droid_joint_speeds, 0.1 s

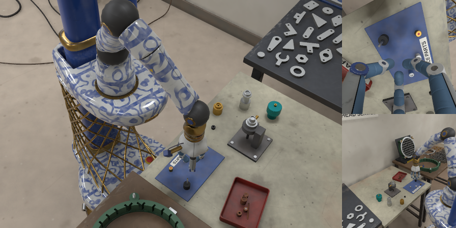R joints 25 30 34 114 -24 42 -120, 474 20 87, 0 1 -100, -80 61 1, 17, tips 0 -18 145, 14 8 144, -14 8 144. Torso joints 499. Base. Camera 983 -475 1213, -49 39 -78, 60 80 2

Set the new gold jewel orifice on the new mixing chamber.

[0.35, -0.22, 0.01, 0.47, 0.04, -0.28, -0.25, 0.88, 0.000, -0.050, 0.033, 0.084, 0.046, 0.039, -0.074, 0.045, 0.039, 0.000, 0.000, 0.000, 0.00]
